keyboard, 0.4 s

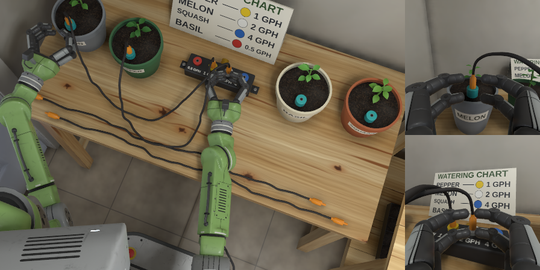R 74 1348 595, 12 -1 99, 99 0 -12, 7, tips 19 -12 131, 18 11 131, -18 11 131, -18 -11 131. L -382 1254 681, 39 -2 92, 92 -1 -39, 25, tips 18 20 131, 18 -20 130, -18 -21 131, -18 21 130. Base. Camera 2226, 0 96 29, 100 0 0

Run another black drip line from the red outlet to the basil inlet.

R> d7 r4 s31 k1 l9 x7 thumb 0 5 0 index 0 -4 0 middle 0 -4 0 ring 0 4 0 L> a21 r3 s26 q2 j5 x1
